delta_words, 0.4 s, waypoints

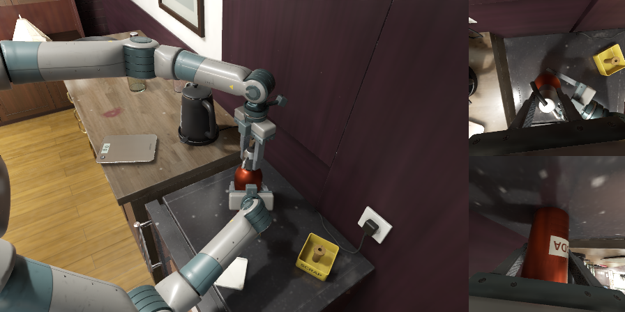R 77 765 684, -2 51 86, -100 0 -2, 90. L 78 633 674, 0 100 0, 60 0 -80, 49. Base. Camera 855, 3 68 74, 100 -4 0

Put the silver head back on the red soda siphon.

R right 0 tipaway 0 close 10 L down 3 cw 56 close 10 B500500500
